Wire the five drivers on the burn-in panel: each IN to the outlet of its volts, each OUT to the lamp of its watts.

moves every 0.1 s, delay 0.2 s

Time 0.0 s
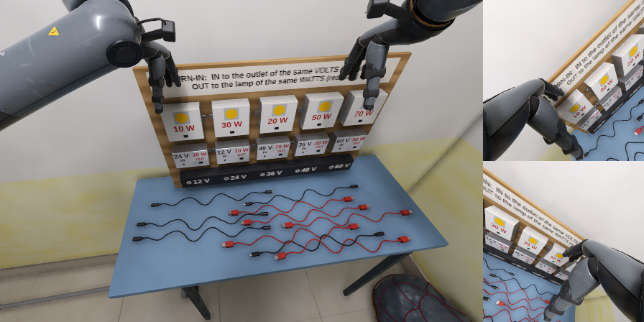C546 R559550350500600500503500600096t517487622i529606624m506607625r482607621e618544274 L458560362499600500496500400096t517513622i529394624m506393625r482393621e390548286

hold
Lm500502500
Lm500519499r501511502
Lm500544486r504542495
Li500501500m500555464r505563468
Lm500541457r504552450
Lr501524457
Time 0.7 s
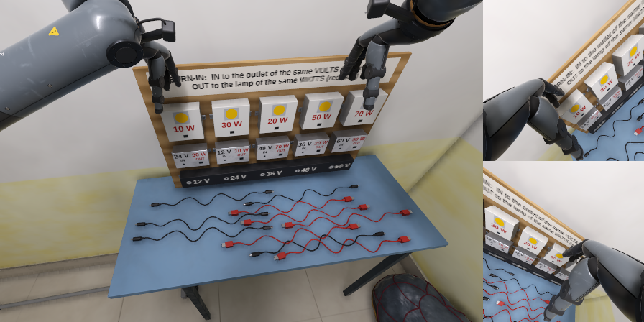C546 R559550350500600500503500600096t517487622i529606624m506607625r482607621e618544274 L458560361499600500496500400080t517513622i529395624m506438610r486437614e390548286

hold
Lm500502494r500501493
Lm500500495r500500495
Rm500498500 Lr500499496
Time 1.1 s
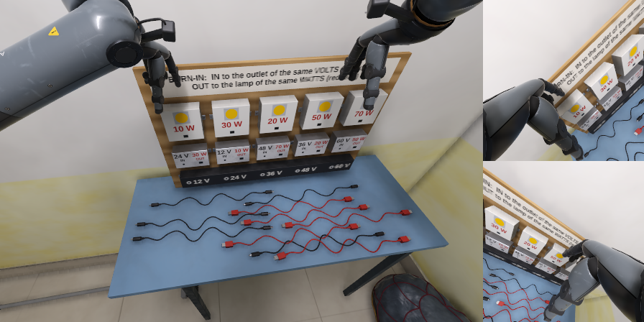C546 R559550350500600500502500600096t517487622i529606624m506607625r482607621e618544274 L458560362499600500496500400071t517513622i529395624m506456579r487461571e390548286

Rm500481499r501490501
Rm500456486r504458495
Ri500499500m500445464r505437468
Rm500458457r504449448
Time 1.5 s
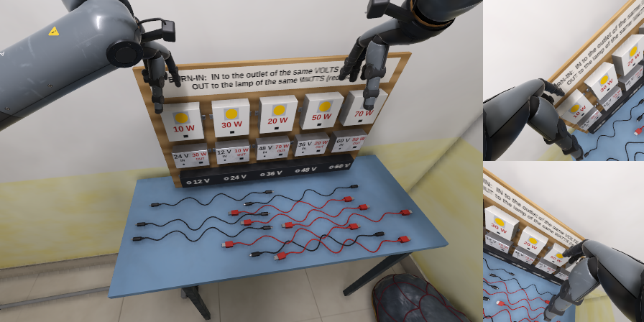C546 R559550350500600500502500600091t517487622i529606624m506585622r483591622e618544274 L458560362499600500496500400071t517513622i529395624m506456575r487460567e390548286

Rm500482469r501477454
hold
Rm500499494r500500492
Rm500499496 Li500501501
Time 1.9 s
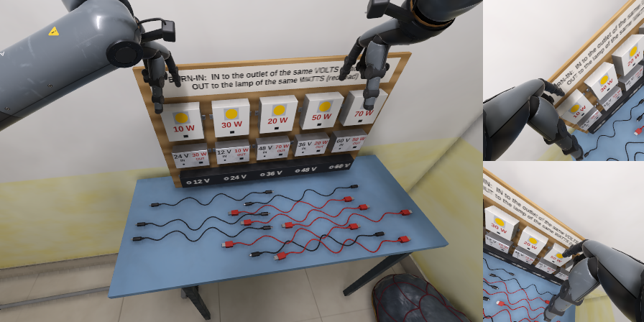C546 R559550350500600500503500600071t517487622i529605624m506544579r487540569e618544274 L458560362499600500496500400071t517513622i529395624m506456575r487460567e390548286

Rr500500499 L504506492502502503500t500494502i499511502
Rm500500498 L511516480504505507500t500489502i498517500
L516527470506507509500t500488501
L519534465507508510500t500489499i499510492
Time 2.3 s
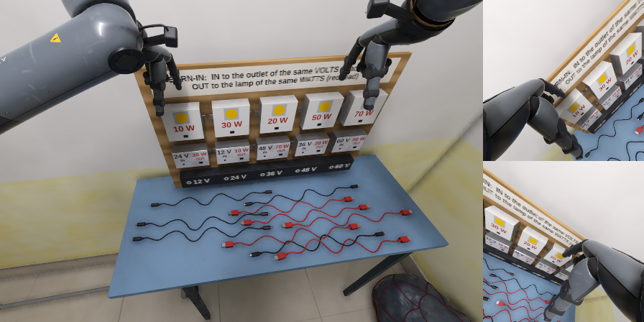C546 R559550350500600500503500600071t517487622i529605624m506543575r487540567e618544274 L460563358494600503493502400060t517508623i528406625m506456575r487460567e389549285

L516533468505507508500t500491494i499510486
L511528476504505506500t500488487i499510486
L508525483503504505500t500488486i499510492
L509524485503505506500t500489489i499510497e508537504
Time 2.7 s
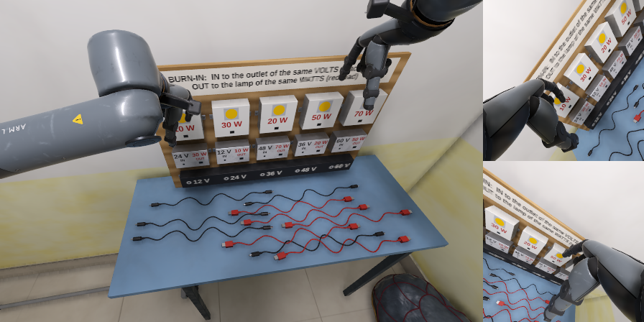C546 R559550350500600500502500600071t517487622i529605624m506544575r487540567e618544274 L466577345483598513482510402037t517492618i527422612m506456575r487460567e387553282

R500500500 L509526485503505506500t500490495i499505500e525584505
L507531485503504506500t500490498i499505500e537606493
L505534485504503506500t500496500i500504500e539593479
L504539484505505508500e523560469
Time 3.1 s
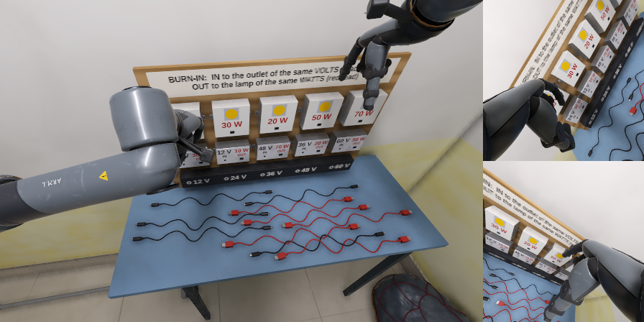C546 R559550350500600500502500600071t517487622i529605624m506544575r487540567e618544274 L470588339477595519475513404019t517479608i526430609m506456575r487460567e395582281

L503548485506506510500t500499500e501529467
L501555490506507511500t500498500
L496557497506508510500t500497500
L492555504506508510500t500500499i500502499r500500499
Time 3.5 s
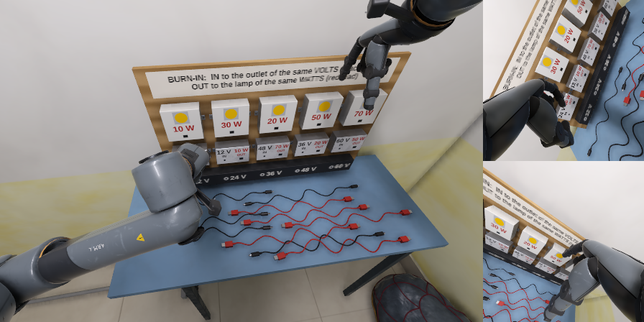C546 R559550350500600500502500600071t517487622i529605624m506544575r487540567e618544274 L470607334467590529465517408015t517476608i526434609m506456575r487460567e398598268

L490549509507508510500t501497498i500505498m500500498r500500497
L490539511507508510500t500499500i500499500m500501500r500500499e489492490
L491529511506508510500i500498501m500500501r500500501
L493518509505506507500m500500501
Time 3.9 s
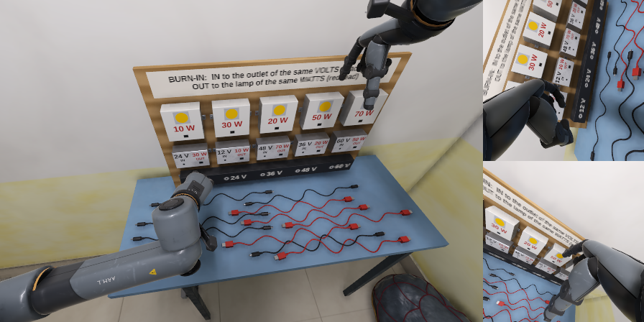C546 R559550350500600500502500600071t517487622i529605624m506544575r487540567e618544274 L467627337458580542451519415010t518473607i525437608m506456574r487460565e393597260

L496508504502503503500
L499502501
hold
hold
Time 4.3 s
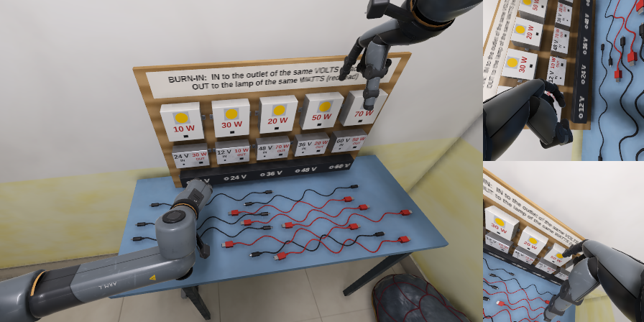C546 R559550350500600500502500600071t517487622i529605624m506544575r487540567e618544274 L465632339455576547446519418012t517474608i526434609m506456575r487460567e391595260

L500499500
hold
L500499501
L500499501
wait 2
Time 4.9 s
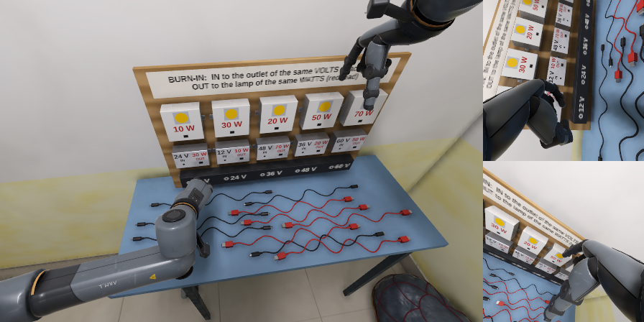C546 R559550350500600500502500600071t517487622i529605624m506544575r487540567e618544274 L465632340455576547446519418012t517474608i526434609m506456575r487460567e392595260

R500502500 L500502500
R500509500e500509500 L500508500e499508500
R500517500e500518500 L500517499e499517500
R500523500e500523500 L500523500e499522499
R500524500e501521499 L500524501e500521499
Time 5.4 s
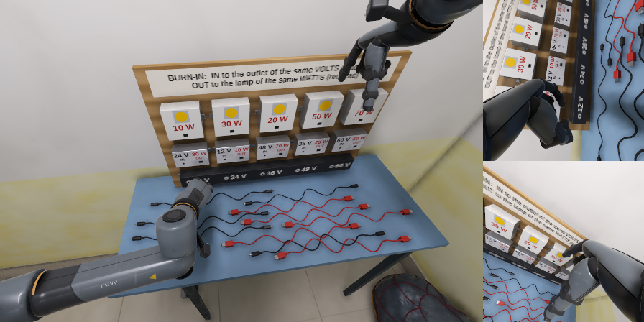C546 R559551350500600500503500600071t517487622i529605624m506544575r487540567e619544274 L465632340455576547446519418012t517474608i526434609m506456575r487460567e391595260

R500523500e501520499 L500523500e500520499
R500515500e499518501 L500516499e499518500
R500507499e498512502 Le498512501
hold
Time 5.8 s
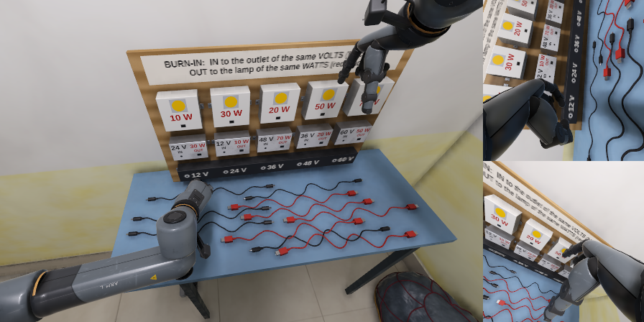C546 R559551350500600500503500600071t517487622i529605624m506544575r487540567e619544274 L465633340455576547446519418012t517474608i526434609m506456575r487460567e392596260

hold
hold
L500501500
R500500500
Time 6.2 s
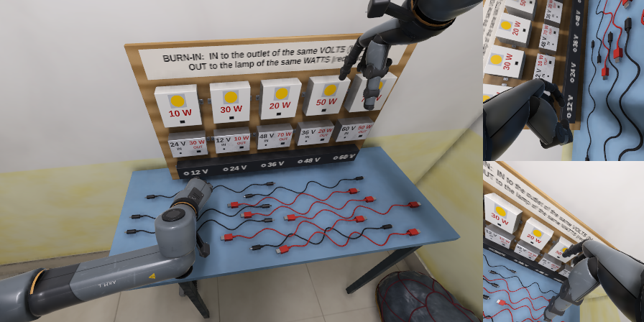C546 R559550350500600500502500600071t517487622i529605624m506544575r487540567e618544274 L465632340455576547446519418012t517474608i526434609m506456575r487460567e391595260

Re502488494
R499500500e504476487
Re504472484
Re502475486
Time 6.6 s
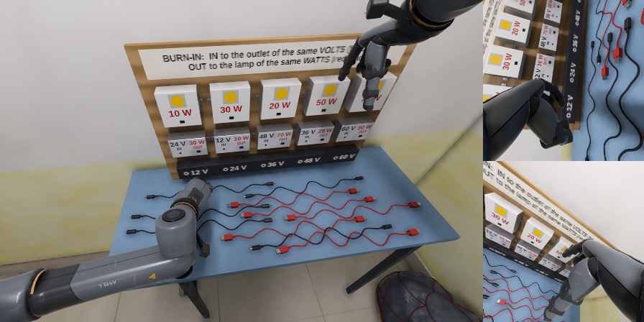C546 R558550350500600500502500600071t517487622i529605624m506544575r487540567e619539271 L465632340455576547446519418012t517474608i526434609m506456575r487460567e391595260

Re501478487
Re500479488
Re499479488
Re499482489
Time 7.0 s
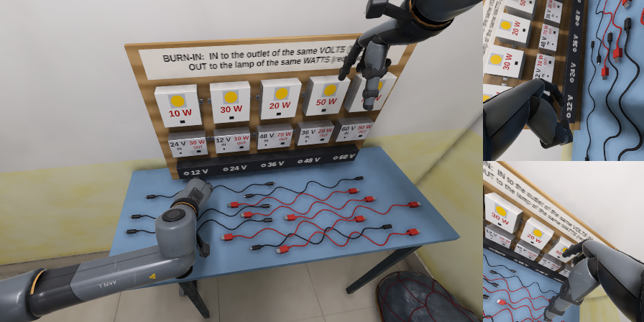C546 R559550350500600500503500600071t517487622i529605624m506544575r487540567e620529266 L465632340455576547446519418012t517474608i526434609m506456575r487460567e391595260

Re498484491
Re498485491
R500500500e497485492
Re497486492
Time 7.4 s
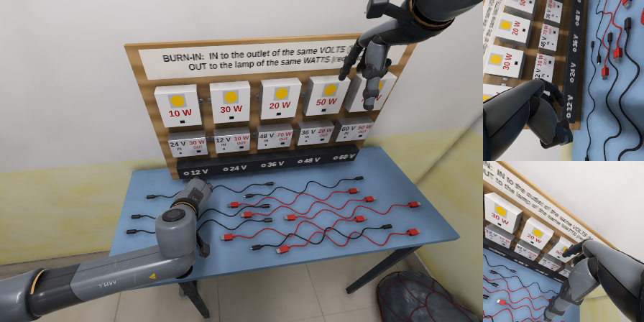C546 R559550350500600500503500600071t517487622i529605624m506544575r487540567e619521262 L465632340455576547446519418012t517474608i526434609m506456575r487460567e391595260

R500500500e497486493
Re496486493
R499500500500500501500e496486493
Re495487493
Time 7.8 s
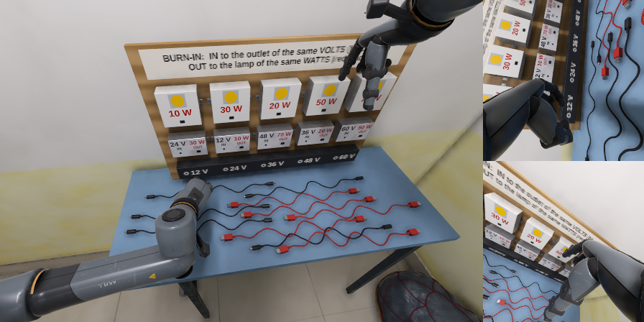C546 R559550350500600500503500600071t517487622i529605624m506544575r487540567e617515259 L465632340455576547446519418012t517474608i526434609m506456575r487460567e391595260

Re495487494
Re494486494
Re494485493
R500500499e493485493
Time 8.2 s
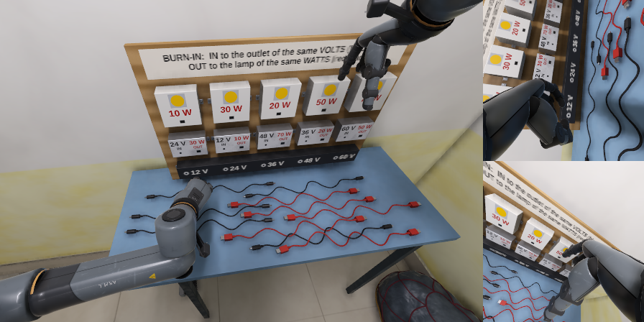C546 R559550350499600500503500600071t517487622i529605624m506544575r487540567e615509256 L465632340455576547446519418012t517474608i526434609m506456575r487460567e391595260

R499501499e492484493
Re491485494
hold
hold
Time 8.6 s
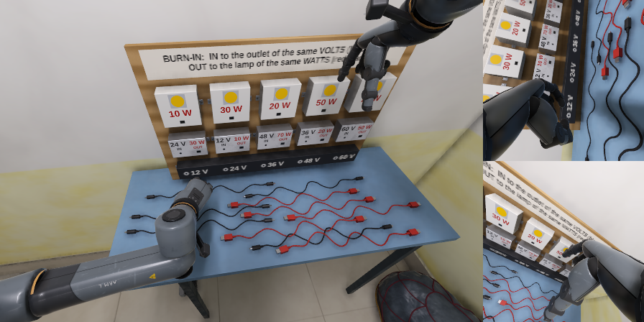C546 R559550350500600500503500600071t517487622i529605624m506544575r487540567e611503253 L465632340455576547446519418012t517474608i526434609m506456575r487460567e391595260

R501500500
hold
hold
L491510493501493501500
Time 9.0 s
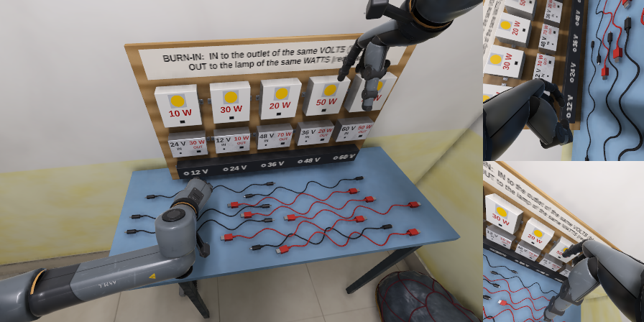C546 R559550350500600500503500600071t517487622i529605624m506544575r487540567e611502253 L465632340455576547446519418012t517474608i526434609m506456575r487460567e391595260

L480521487501486501500
L469529486500482501500
L461530491500482502500
L455527501500482502500e497500489
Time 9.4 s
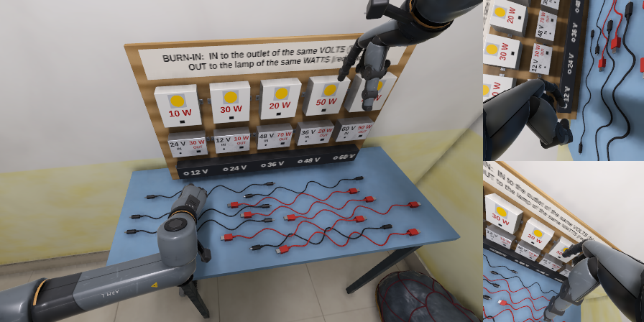C546 R559550350500600500503500600071t517487622i529605624m506544575r487540567e611502253 L457639336447575539460519410012t517474608i526434609m506456575r487460567e392598255

L453521511501482502500e497498497
L454515522501482501500
L457509530500482501500
L461504537500483502500
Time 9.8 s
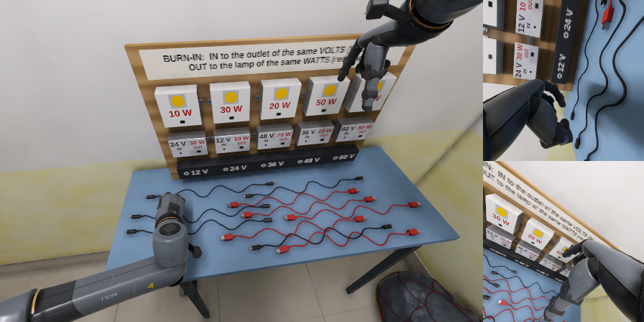C546 R559550350500600500503500600071t517487622i529605624m506544575r487540567e611502253 L437649339437573524485519403012t517474608i526434609m506456575r487460567e392599253

L465501541500483502500
L471502542500482501500
L477504539501482501500e524506532
L485510530501483502500
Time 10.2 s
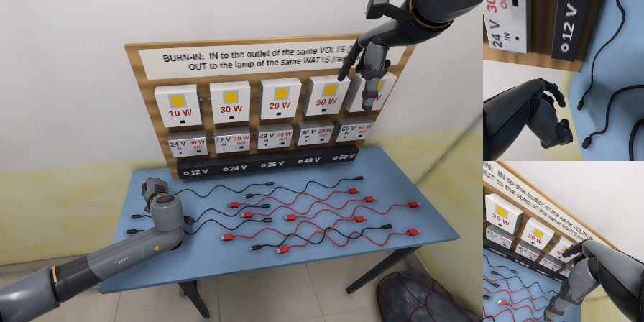C546 R559550350500600500503500600071t517487622i529605624m506544575r487540567e611502253 L421650355431572506511519402012t517474608i526434609m506456575r487460567e398602262

L492514519500484502500
L498510508500490501500
hold
hold
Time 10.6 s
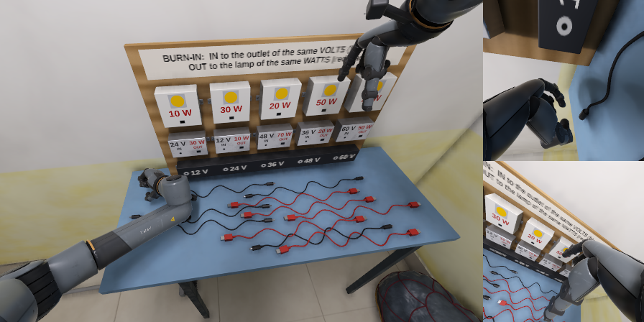C546 R559550350500600500503500600071t517487622i529605624m506544575r487540567e611502253 L416655363430570491532519407012t517474608i526434609m506456575r487460567e409605272

hold
hold
hold
L501501501
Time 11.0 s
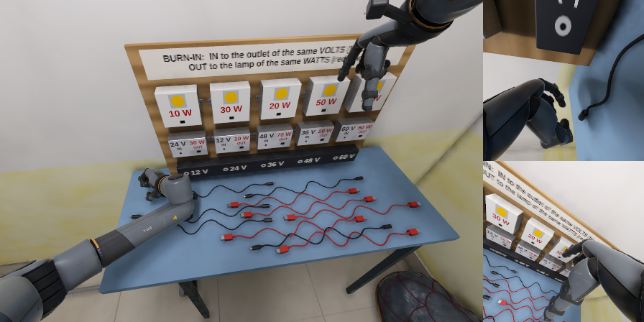C546 R559550350500600500503500600071t517487622i529605624m506544575r487540567e611502253 L416655364430571491532520407012t517474608i526434609m506456575r487460567e409605272

hold
hold
hold
R499500500500499500500
R498501501500499501500
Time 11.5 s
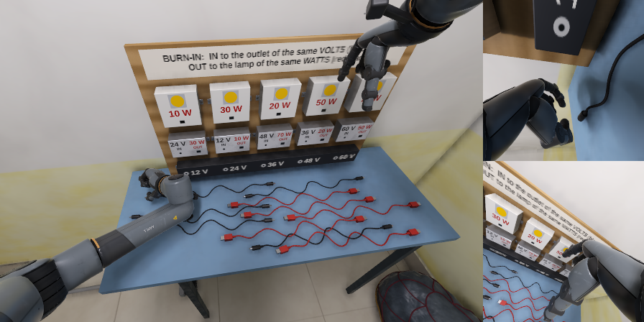C546 R559550350500600500503500600071t517487622i529605624m506544575r487540567e611502253 L416655364430570491532520407012t517474608i526434609m506456575r487460567e409605272

R495503502500499502500
R491506504500498503500
R487509505501497504500
R483511506501497506500
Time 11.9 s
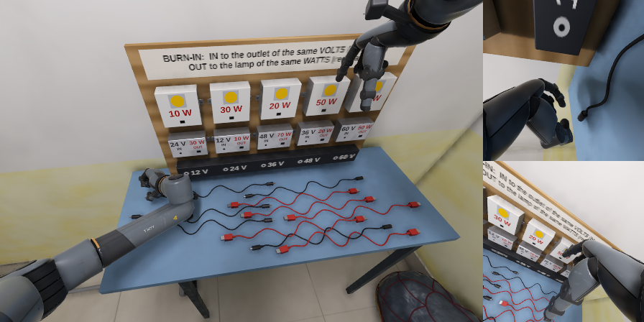C546 R557551350498600500501500600071t517487622i529605624m506544575r487540567e611502254 L416655364430570491532520407012t517474608i526434609m506456575r487460567e409605272

R479514507501496508500
R476516508501495510500
R473518508502495511500
R469519508502496513500
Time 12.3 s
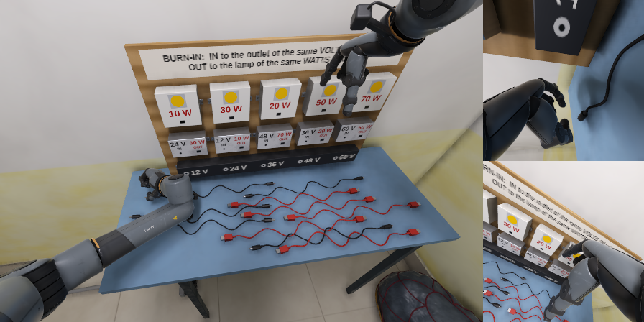C546 R549556353488599501496499600071t517487622i529605624m506544575r487540567e610503259 L417655364430571491532520407012t517474608i526434609m506456575r487460567e409605272

R467521508502496515500
R465521508502497517500
R463522507501498519500
R463521506501499521500
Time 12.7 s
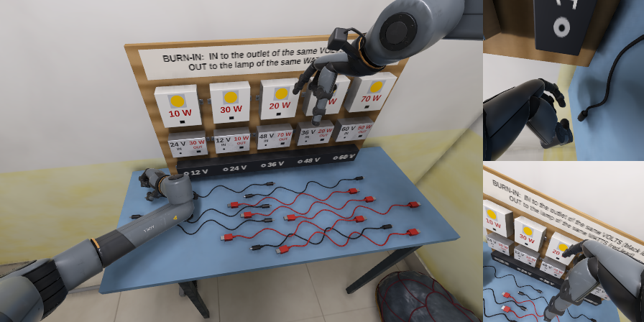C546 R535565357469595501490495599071t517487622i529605624m506544575r487540567e609506266 L417655364430571491532520407012t517474608i526434609m506456575r487460567e409605272

R464521506502500523500
R466521506501503524500
R469520506501506525500
R472519506501508527500
